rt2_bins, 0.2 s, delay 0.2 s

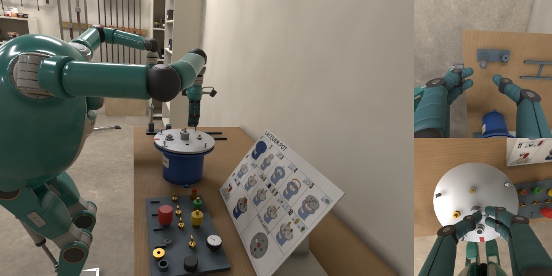R 516 -89 244, 1 0 -100, -10 -100 0, 4, tips 0 -10 146, 12 11 147, -12 11 147. L 395 423 249, 1 0 -100, 100 -1 1, 34, tips 0 26 145, 12 -25 147, -12 -25 146. Base. Camera 296 -1024 561, 27 89 -37, 96 -26 9

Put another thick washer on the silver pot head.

0 137 160 122 128 128 128 255 128 128 128 128 128 128 128 128 128 128 128 128 128 128 128 186 128 128 128 128 128 128 128 128 128 128 128 128
